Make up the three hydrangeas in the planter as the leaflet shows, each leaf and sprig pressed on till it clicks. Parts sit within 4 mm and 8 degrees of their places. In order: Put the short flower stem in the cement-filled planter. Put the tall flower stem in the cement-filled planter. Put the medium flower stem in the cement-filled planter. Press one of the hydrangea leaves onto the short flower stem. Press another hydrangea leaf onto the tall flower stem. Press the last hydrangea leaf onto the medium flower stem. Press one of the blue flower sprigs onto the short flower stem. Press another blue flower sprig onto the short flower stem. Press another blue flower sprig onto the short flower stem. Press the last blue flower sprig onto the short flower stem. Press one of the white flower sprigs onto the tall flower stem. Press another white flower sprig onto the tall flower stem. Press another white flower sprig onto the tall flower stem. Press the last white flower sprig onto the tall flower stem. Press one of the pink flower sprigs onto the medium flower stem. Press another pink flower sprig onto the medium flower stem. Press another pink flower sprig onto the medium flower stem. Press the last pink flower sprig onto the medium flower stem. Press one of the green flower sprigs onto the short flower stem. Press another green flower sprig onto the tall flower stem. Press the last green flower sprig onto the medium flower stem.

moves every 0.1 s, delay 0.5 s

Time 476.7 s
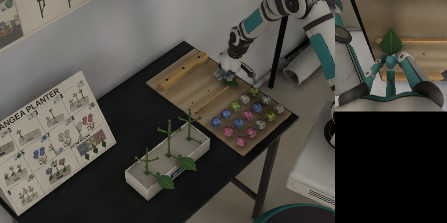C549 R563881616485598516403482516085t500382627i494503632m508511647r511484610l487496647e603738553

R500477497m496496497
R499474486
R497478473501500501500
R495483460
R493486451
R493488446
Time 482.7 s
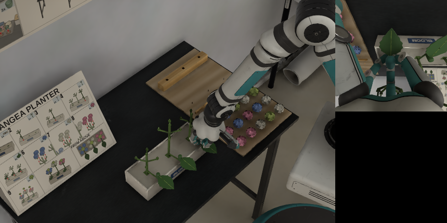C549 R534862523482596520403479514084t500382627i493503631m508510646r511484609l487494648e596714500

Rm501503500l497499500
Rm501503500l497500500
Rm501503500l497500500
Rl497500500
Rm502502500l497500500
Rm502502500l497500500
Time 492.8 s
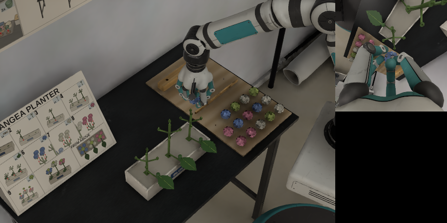C549 R523826534501600501452500588033t500475647i489504626m517522647r512483600l475491648e603711504

R466501469499493501500
R472512474499494501500
R480522482
R488528489
R495528495
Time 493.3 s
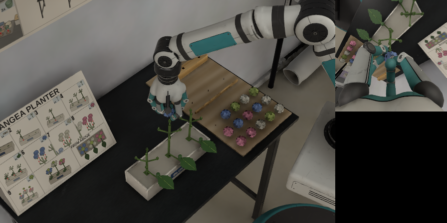C549 R501820516501600500440500580033t500476647i489504626m517522647r512483600l475491648e591717499

R499524498
R501514499
R501504500
hold
hold
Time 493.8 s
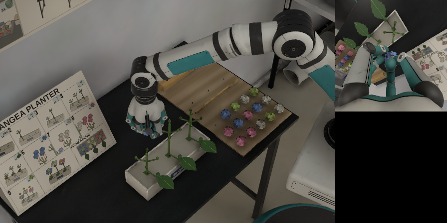C549 R489830506501600500435501576033t500476647i489504626m517522647r512483600l475491648e580725497

hold
hold
hold
R502499501
hold
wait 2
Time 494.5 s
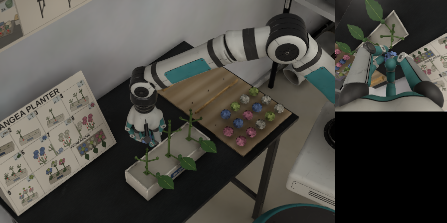C549 R489835505500600500435501576033t500476647i489504626m517522647r512483600l475491648e579726497

R502507500500499500500
R502515499
R502519499
R501516500
R502512501
R502508501500500501500
R502504500
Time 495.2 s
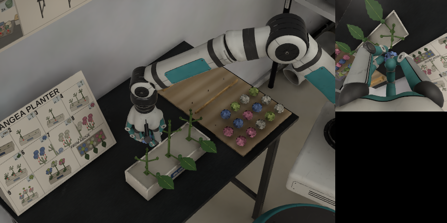C549 R489836505500600500435500576033t500476647i489504626m517522647r512483600l475491648e579726497

hold
hold
hold
hold
R500500502
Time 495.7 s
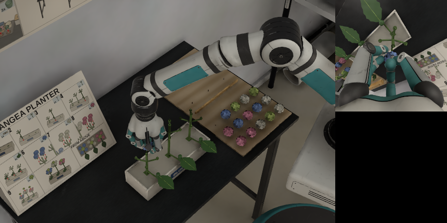C549 R489845505500600500434500575033t500476647i489504626m517522647r512483600l475491648e576729497

R499501503
R499502503
R500502503
R501503502
R502505501
R502507500
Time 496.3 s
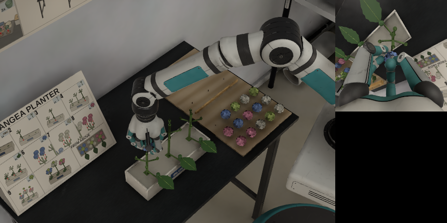C549 R489845505500600500434500575033t500476647i489504626m517522647r512483600l475491648e576729497

R502509500m499500499l502501498
R502509500m499500499
Rm499500499
R502504499m498499499
R503500500m498498499
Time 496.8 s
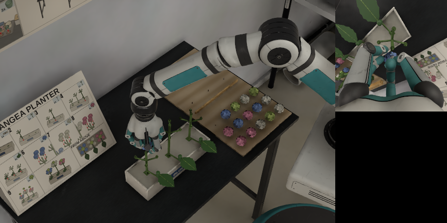C549 R488846507500600500434500575032t500476647i489504625m516521647r512483600l475492648e575730498

R502498500m498497500
R502496500
hold
Rm499499499
hold
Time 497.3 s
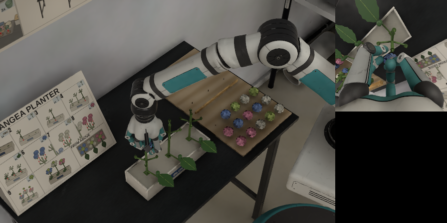C549 R488847506500600500434500575033t500476647i487504622m516522646r512482597l474491647e574731498

hold
Rm501502500l496499500
Rm502503500l497499500
Rm502503500
Rm501501500
hold
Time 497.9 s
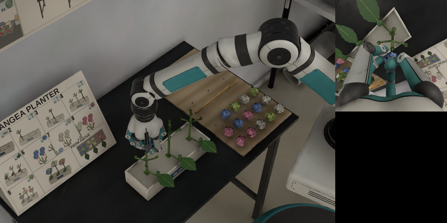C549 R488847506500600500434500575033t500476647i488504625m517523647r512482598l474491647e575730498

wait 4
R501487501
R502473501
R504458503
R508452506
R517454515500501500500
R527464524500502500500
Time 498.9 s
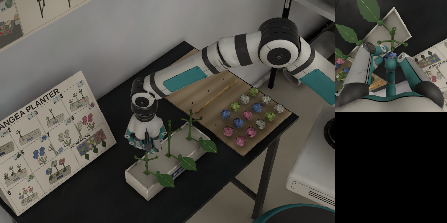C549 R488846506500600500434500575035t500476647i488504625m518525647r512482598l472490647e575730498

R535480531500505499500
R540495534500508499500
R541506536500508500500
R541510536500507500500
R541511535500506499500
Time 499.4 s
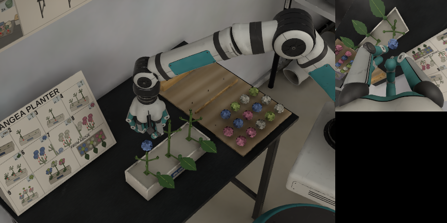C549 R493825511499600500435500576035t500476647i489504626m518525647r512482599l471490647e588719499

R542512535501506499500
R541512536501506500500
R541512536500506500500
R541511535500506500500
R541512535501506500500
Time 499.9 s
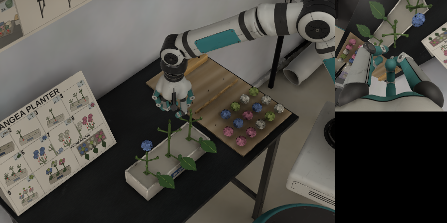C549 R512824527499600499444500583035t500476647i489504626m518525647r512482599l471490647e599713503

R541514535501507499500
R539516534500507499500
R535522530500506500500
R530527525501506500500
R523530519
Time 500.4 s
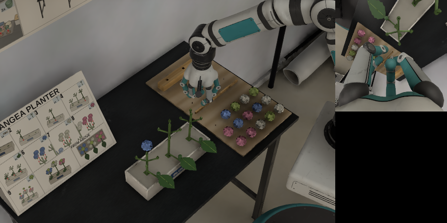C549 R534831545499600499454500589035t500476647i489504626m518525647r512482599l471490647e608709508

R516531514
R511533508
R507534505
R504535503
R502535501
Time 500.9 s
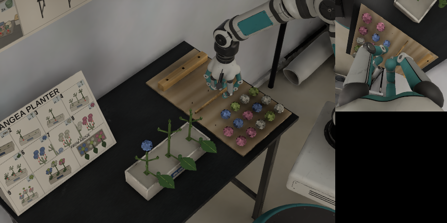C549 R553842562500600499465500594035t500476647i489504626m518525647r512482599l471490647e611710515

R502532499
R501526499
R501515500
hold
hold
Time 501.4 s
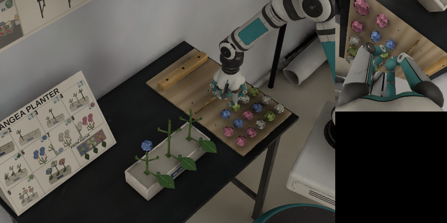C549 R558860566500600500465500594035t500476647i489504626m518525647r512482599l471490647e604717524

hold
hold
hold
hold
R500500499
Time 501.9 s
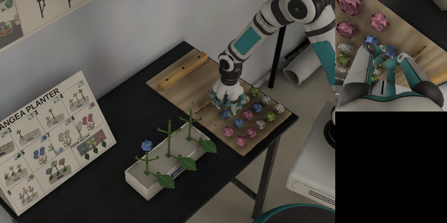C549 R559872566500600500465500594035t500476647i489504626m518525647r512482599l471490647e598722530

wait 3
R503507499
R504516499
R503519499499500500500
R501515500
R500508500
